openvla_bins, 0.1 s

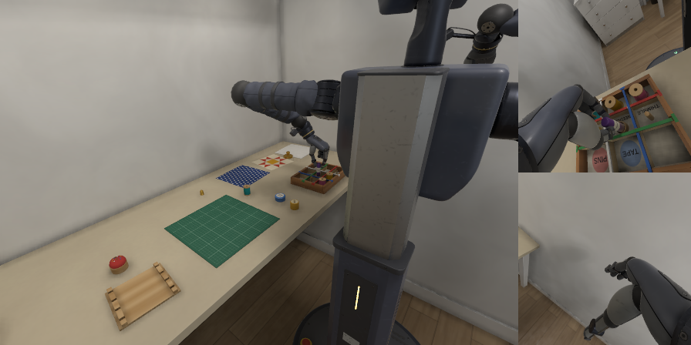R 708 -290 853, 7 91 42, 54 -39 75, 96, tips 15 -12 123, 21 106 124, 4 106 125, -13 107 122, -28 104 102. L 274 -36 1134, 8 90 43, -86 -16 49, 6, tips 15 -31 124, 16 -60 125, 7 -45 62, -10 -43 56, -22 -41 51. Base. Camera 542, -6 -91 -42

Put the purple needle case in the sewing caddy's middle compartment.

128 128 128 128 128 128 255 128 128 128 128 128 128 128 128 128 128 128 128 128 128 128 128 129 128 128 128 128 0 128 128 128 128 128 128 128 128 128 128 128 128 128 128 128 128 128 128
